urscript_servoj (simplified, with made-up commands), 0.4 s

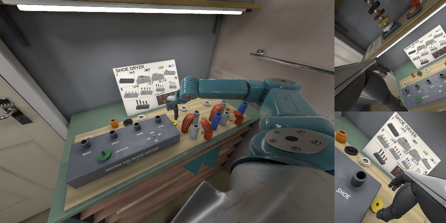R joints 68 81 -64 125 50 -72 67, 467 -385 97, 0 0 -100, 95 -32 0, 68, tips 15 5 125, 21 88 126, 4 88 125. L joints 155 -13 -76 43 -84 110 -121, 402 -79 548, 0 0 -100, -100 0 0, 96, tips 15 12 123, 21 -106 124, 4 -106 125. Torso joints 279. Base. Camera 142 -57 494, 57 -51 -64, -67 -74 0
right: servoj([1.1829, 1.4220, -1.1229, 2.1865, 0.8735, -1.2595, 1.1780])
right: rq_move(75)
right: set_thumb([0.015, 0.005, 0.125])
right: set_index([0.021, 0.088, 0.126])
right: set_middle([0.004, 0.088, 0.125])
left: servoj([2.6980, -0.2278, -1.3343, 0.7432, -1.4589, 1.9126, -2.1118])
left: rq_move(0)
left: set_thumb([0.015, 0.012, 0.123])
left: set_index([0.021, -0.106, 0.124])
left: set_middle([0.004, -0.106, 0.125])
set_torso([0.279])
set_base([0.000, 0.000, 0.0000])

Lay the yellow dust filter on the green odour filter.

right: servoj([1.1112, 1.4203, -1.1617, 2.1576, 0.7856, -1.1854, 1.2297])
right: set_index([0.021, 0.088, 0.125])
